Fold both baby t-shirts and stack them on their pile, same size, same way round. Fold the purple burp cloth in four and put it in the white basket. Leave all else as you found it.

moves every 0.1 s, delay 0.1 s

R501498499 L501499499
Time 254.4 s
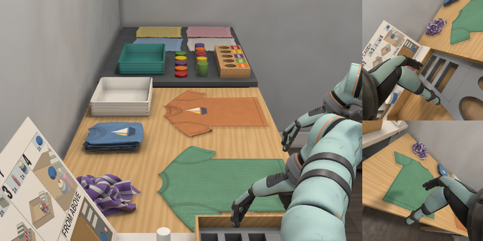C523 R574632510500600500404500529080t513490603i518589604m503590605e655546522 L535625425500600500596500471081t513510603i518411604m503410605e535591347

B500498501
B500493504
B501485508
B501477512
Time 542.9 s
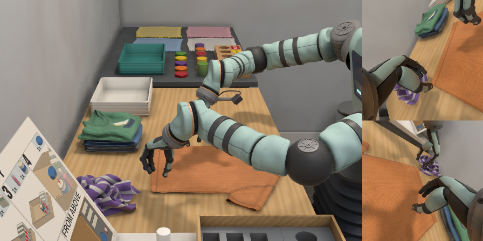C523 R509648556497600499422497437030t513518605i518561605m504561605e561612637 L485650518497600502583504445026t513480605i517442605m504441605e560610455

R524494477501484497500 L501495500499512498500
R524495477501484498500 L501495500499513499500
R522498473501485499500 L501498500500513500500
R519501468501487499500 L502501500501512500500
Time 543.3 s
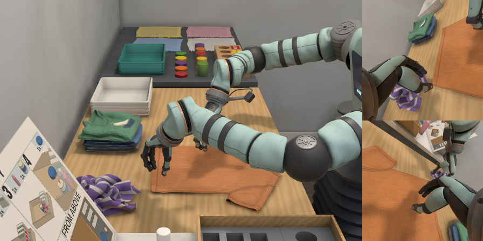C523 R519646545499600501440500420030t513518605i518561605m504561605e559611632 L485649518499600501571501430026t513480605i517442605m504441605e559609456

R518503466501488499500 L502502499501512500500
R518504466501487499500 L501502498501512501500
R518503466501487499500 L501503499501512501500
R518503466501488499500 L502502500501512501500
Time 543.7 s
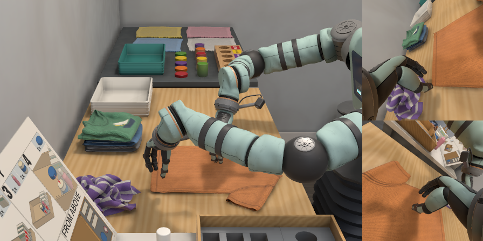C523 R527648531501600503457503410030t513518605i518561605m504561605e556612621 L485650517499600502557502418026t513480605i517442605m504441605e559610458

R518503466501488500500 L502502499500513501500
R518503467501488500500 L502502499500513500500
R518504467501488500500 L502502500501512500500
R517503467501487499500 L501502500501512501500
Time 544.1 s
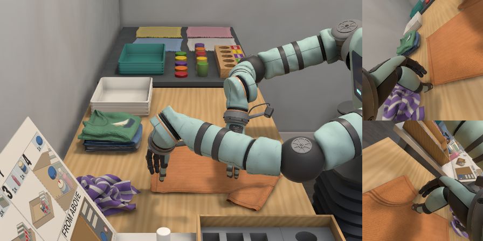C523 R534650515501600505475505403030t513518605i518561605m504561605e554613607 L485652517499600503539504408026t513480605i517442605m504441605e558612461

R518503467501487499500 L501502500501512501500
R517504468501488500500 L502502500501511501500
R511507479500492500500 L502504500500507500500
R506511491500496500500 L501507500
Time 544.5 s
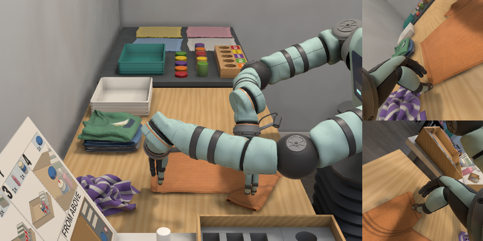C523 R541652500501600508494508400030t513518605i518561605m504561605e555612591 L485654517499600506522506403026t513480605i517442605m504441605e556612466

R503513496 L501509502
R502512497499498501500 L502508501
R502507499 L502504500
hold
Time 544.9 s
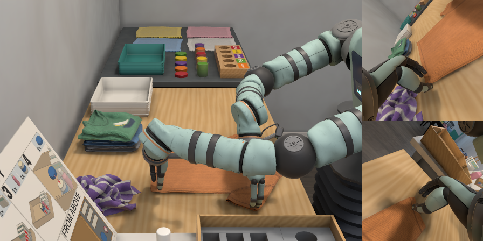C523 R543658497500600508499508400030t513518605i518561605m504561605e557616588 L485658517499600505520505402026t513480605i517442605m504441605e556614468

hold
R501498501
hold
hold
R501498501
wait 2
R502503502 L503503501
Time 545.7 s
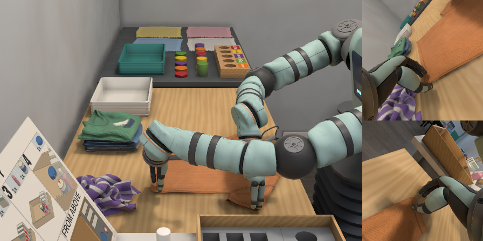C523 R543659497500600507499507400030t513518605i518561605m504561605e557616588 L485659516499600505520505402026t513480605i517442605m504441605e556614468

R503508502 L503508502
R503508501 L503507502
R502505501 L502505501
R501503501500500500500 L502503501
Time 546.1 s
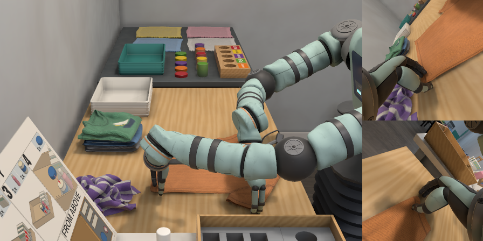C523 R543662497500600507499507400030t513518605i518561605m504561605e558618588 L485662517499600505520505402026t513480605i517442605m504441605e557615468

R501503501 L502502501
L502501501
hold
L501500500
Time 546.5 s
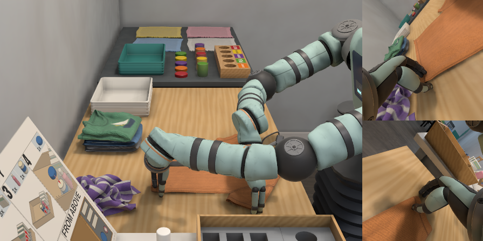C523 R543663497500600507499507400029t513518605i517560605m504561605e559618588 L485663517499600505520505402026t512480605i517442605m504441605e557616469

hold
Rt500502499i500498500m500498500 Lt500498500i500502500m500502500
R501501502t500506499m500499500 L501500501t500495499i500503500m500501500
R501501503t500512497i500494499m500497499 L501500502t501488497i500507498m500503499
R501501504t501521494i500487497m500494498 L501500503t502478493i500513496m500506498
R501501505t502522492i500484495m500492497 L501499503t502479493i500513496m500507498
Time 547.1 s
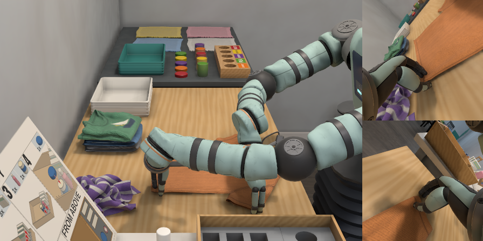C523 R543663497500600507499507400019t513526603i517558605m504558605e558619588 L485663517499600505520505402016t513473603i517446604m504444605e557616469

R501500504t503523490i500483494m500491497 L501498503t503478490i499515494m500509497
R501498503t503518490i499486494m500491497 L501497503t503480489i499515493m500508497
R501498503t502514492i499487495m500493498 Lt503480489i499517493m500507498
R501498503t503513493i499486494m500495499 L502498502t503480489m500506498
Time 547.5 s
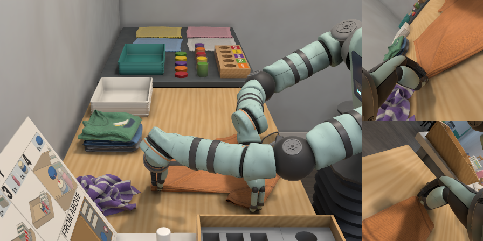C523 R543663498500600507499507400000t513544597i517548602m504548601e558619589 L485663518499600505520505402000t513462600i516451603m504451602e556616470

R501498503t503513493i500484493m500496499 L501498503t503479488i500519492m500507498
R501498504t503512494i500486494m500496500 L501498503t503478488i497520491m501508497
R501498504t500487507i500503503m500502504 L501498503m501508497
R501498503t500489507i498503503m500501503 L502498503t504478487i499521490m501508497
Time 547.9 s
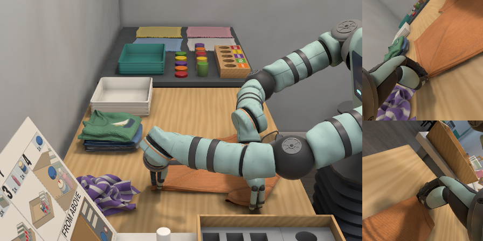C523 R543663500500600508499508400000t512545598i518545603m503546602e558619590 L485663519499600505520505402000t514461601i518451605m504452603e556616470

R501498503t501492506i500500502m500499503 L502498503t503477486i497522489m500509496
Rt501499503i500497501m500497501 Lt503476486
R501499502t500503501i500495500m500496500 Li498522489
Rt500505500i500494500m500495500 L501498501m500509496
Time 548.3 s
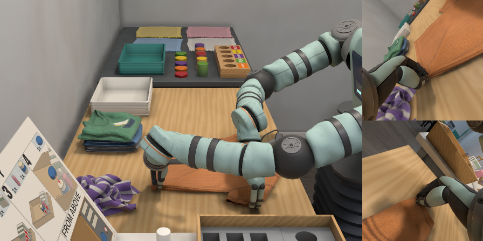C523 R543663500500600507499507400000t512536605i518546606m503545605e558619591 L485663520499600505520505402000t514461601i519451605m504453603e556616471

Ri500493498m500495500 Li497523489
Rm500495500
Rt502512496i499493497m501497498 Lt504475485i498523488
Rt504526489i498485494m501494496 Lm501509496
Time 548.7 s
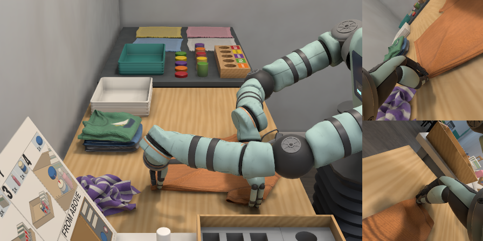C523 R543663500500600507499507400000t512537605i518543606m503540606e558619591 L485663520499600505520505402000t514462601i519452605m503454604e556615471

Rt506537479i497478488m501490493 Li498523488
Rt507537477i497475486m501490493
Rt507533479 Lt504474485i498524488
Ri497479488 Lm501509495
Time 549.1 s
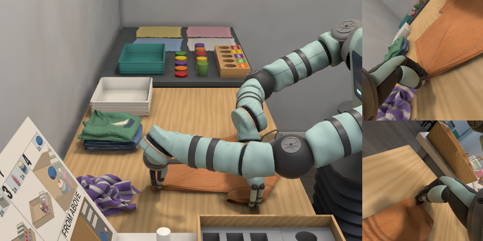C523 R543663500500600508499508400000t511544603i518540605m503540604e558619591 L485663520499600505520505402000t513462602i517452605m503454604e556615471

hold
Lt504474484i498525487m501510495
Rt507529481i497478487 Lt504473484
R501498501t507528482i497479488m502491495 L502499501
R500494500499500500500t505519489i498485492m501495497
R499490498498501500500t503504498i499494498m501499500 Lm502510495
R499489498498504500500t502487501i500507500m500508501
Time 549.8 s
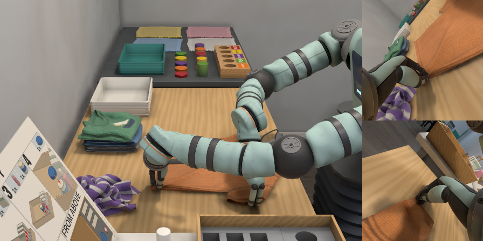C523 R543662500500600507499507400000t511546602i518541605m503538604e558619591 L485663520499600505520505402000t513461602i518451606m502455604e556616471

R498490498498507500500t502490502i500503500m500504501 Lt504473483
R498493499498509500500t501486502i500506500m500508501
R498495500498509500500t501489503i500502500m500505502
R499497501499507500500t500483503i500507501m499510502
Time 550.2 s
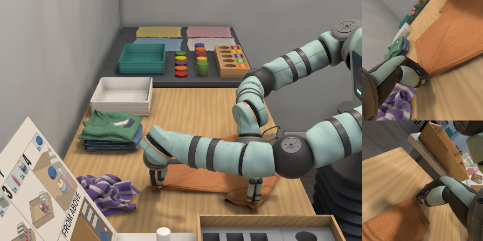C523 R542659499501600504490504401000t512543601i519545605m503541604e557617592 L485663520499600505520505402000t513461602i518451606m502455605e556615471

R499498501500505500500t500482502i501511500m500509500
R500499501500503501500t500483501i499514500m501515500
hold
hold
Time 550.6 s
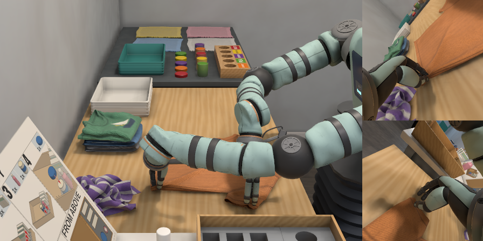C523 R541658499501600503482503402018t512523604i519556606m503553605e557617592 L485663520499600505520505402000t513461602i518451606m502455605e556615471

R501498501
hold
hold
R499501501499503500500
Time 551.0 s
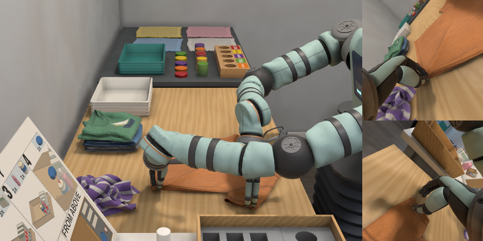C523 R541658499500600503482503402032t512517605i518562605m504561605e557617592 L485663520499600505520505402000t513461602i518451606m502455605e556615471

R497504502499506500500
R496505503499507500500
R496504503498506500500
R498504502
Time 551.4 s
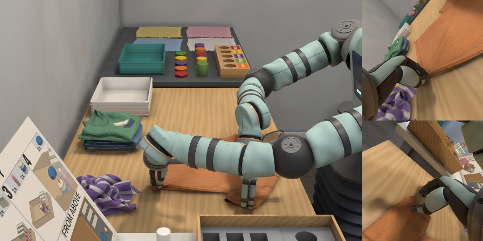C523 R539661499501600502474502404032t512517605i518562605m504561605e557619593 L485663520499600505520505402000t513461602i518451606m502455605e556615471

R500505501500501501500
R501505501
R501504501
R501502501
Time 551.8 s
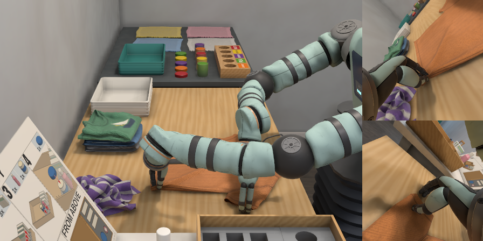C523 R539663500500600501472501404032t512517605i518562605m504561605e558621594 L485663520499600505520505402000t513461602i518451606m502455605e556615471

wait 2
Rt501500500
hold
Rt501503500i500498500
R501502502t501508499i500495499m500498499
R501502503t502516497i500490498m500495499
